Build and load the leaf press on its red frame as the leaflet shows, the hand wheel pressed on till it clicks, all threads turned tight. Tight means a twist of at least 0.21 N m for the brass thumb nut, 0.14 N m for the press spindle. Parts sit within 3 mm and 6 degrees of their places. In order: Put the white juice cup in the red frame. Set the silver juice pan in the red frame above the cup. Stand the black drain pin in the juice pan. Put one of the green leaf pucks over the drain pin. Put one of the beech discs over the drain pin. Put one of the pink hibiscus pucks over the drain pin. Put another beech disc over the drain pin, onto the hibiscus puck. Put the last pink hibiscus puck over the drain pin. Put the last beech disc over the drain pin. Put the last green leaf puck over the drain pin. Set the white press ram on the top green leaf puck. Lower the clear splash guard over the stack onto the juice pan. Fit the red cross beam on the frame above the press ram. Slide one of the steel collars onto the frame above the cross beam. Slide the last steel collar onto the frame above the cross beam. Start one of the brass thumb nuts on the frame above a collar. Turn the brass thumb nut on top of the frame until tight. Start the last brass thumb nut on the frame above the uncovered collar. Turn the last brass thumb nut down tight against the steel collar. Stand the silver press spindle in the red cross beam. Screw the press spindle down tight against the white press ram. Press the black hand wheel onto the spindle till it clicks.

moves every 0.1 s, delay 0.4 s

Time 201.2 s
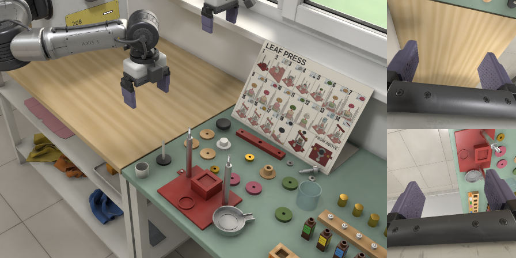C538 R474657485500600500573500568094e393623487 L523651573500600500427500432094e545618651

hold
Le498492501
Le496482504
Le493474504
Le492473505
Le490472503
Le489471502
Le488471501
Le487472500
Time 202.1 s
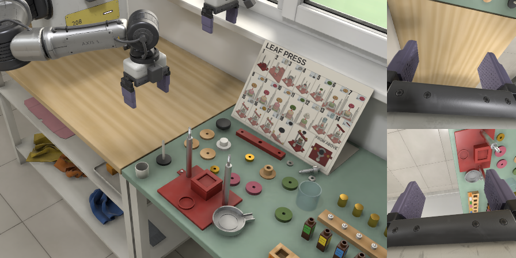C538 R474657485500600500573500568094e393623487 L523651573500600500427500432094e543611652

Le486472499
Le484472498
Le487478498
hold
hold
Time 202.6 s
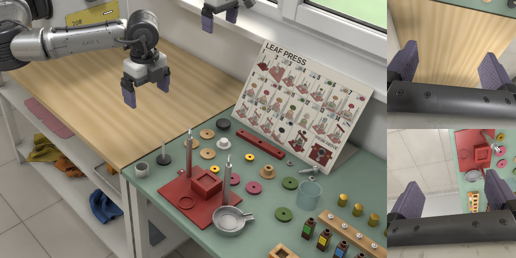C538 R474657485500600500573500568094e393623487 L523651573500600500427500432094e537596653

hold
hold
Re499493501
Re498482503
Re498474505
Re498473506
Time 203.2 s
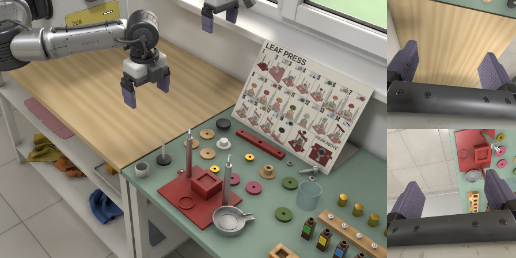C538 R474657485500600500573500568094e393623487 L523651573500600500427500432094e532588653

Re499473507
Re501474508
Re502474510
Re503474511
Re504474512
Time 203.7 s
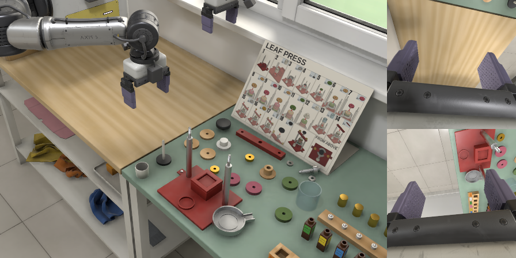C538 R474657485500600500573500568094e392614489 L523651573500600500427500432094e532588653

Re504479511
hold
hold
hold
R500498500 L500498500
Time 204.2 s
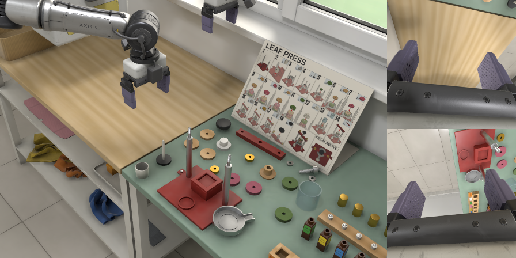C538 R474657485500600500573500568094e393600494 L523651573500600500427500432094e532588653

R500492500e500491500 L500492500e499490500
R500483500e500482500 L500483500e499481500
R501478499e500477500 L500478499e500477500
R500480500e500479500 L500480500e500479499
R500486500e500484500 L500486500e500484500
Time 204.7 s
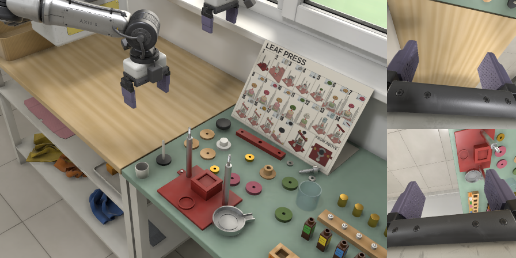C538 R474657485500600500573500568094e394598495 L523651573500600500427500432094e532588653

R500494500 L500494500
R500499500
hold
hold
L500499500
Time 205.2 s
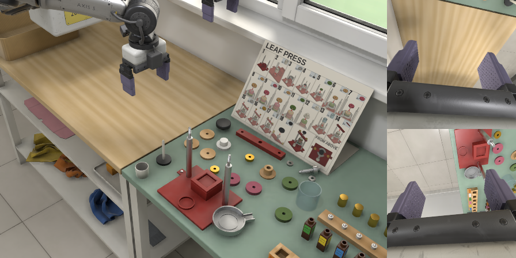C538 R474648485500600500573500568094e394588496 L523641573500600500427500432094e532578653

B502500500
B511500500
B526500500
B537500500
B538500500
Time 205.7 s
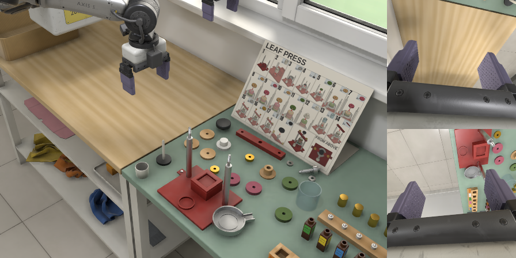C538 R474647485500600500573500568094e394588496 L523641573500600500427500432094e532578653

B528500500
hold
B502500500
hold
B501500500
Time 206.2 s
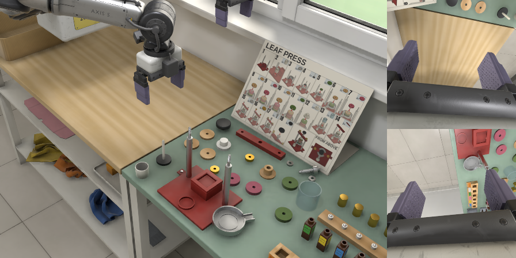C538 R484647473500600500573500568094e403588486 L534641562500600500427500432094e541577643

B503500500
B505500500
B506500500
B506500500
B507500500
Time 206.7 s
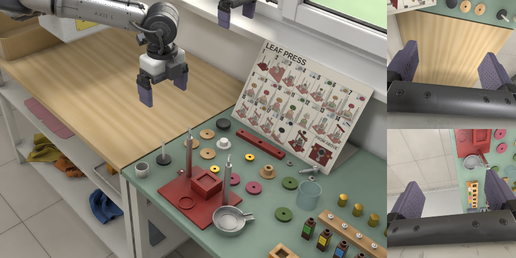C538 R485647473500600500573500568094e405588483 L535641561500600500427500432094e543578641

B508500500
B509500500
B509500500
B509500500
B510500500
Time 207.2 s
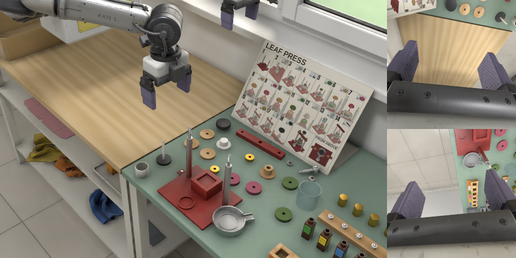C538 R487647470500600500573500568094e407588481 L537641559500600500427500432094e545577638

B510500499
B510500499
B511500500
B511500500
B511500500
